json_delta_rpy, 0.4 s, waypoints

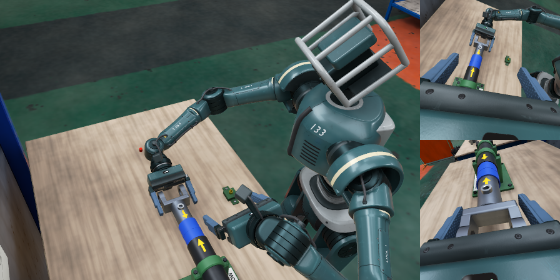R 510 47 109, -25 92 -29, 97 26 1, 99. L 413 282 358, 23 -82 -52, -95 -32 7, 110. Base. Camera 574 797 1021, -15 -74 -66, -98 19 2

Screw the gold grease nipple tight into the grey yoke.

{"right": {"position": {"x": 4.4, "y": -19.9, "z": 9.1}, "rotation": {"roll": 0.0, "pitch": 0.1, "yaw": -0.2}}, "left": {"position": {"x": 0.6, "y": -1.6, "z": 0.2}, "rotation": {"roll": 0.1, "pitch": 0.0, "yaw": 0.0}}}
